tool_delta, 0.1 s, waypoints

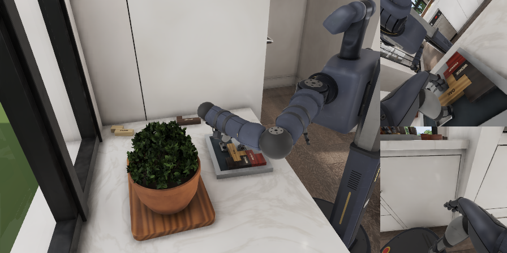R 521 937 1276, -14 81 -57, -97 1 24, 96, tips 15 -12 123, 21 106 124, 4 106 125, -13 107 122, -28 104 102. L 134 717 960, -1 98 18, -99 1 -10, 43, tips 15 -18 125, 24 -76 126, 6 -76 126, -10 -41 59, -21 -40 54. Base. Camera 1649, -3 53 85, 100 6 0

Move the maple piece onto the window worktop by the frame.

R500500499500500500500 L499500494500500500513t500509500i500491500m500491500r500500503l500500503 B500500500
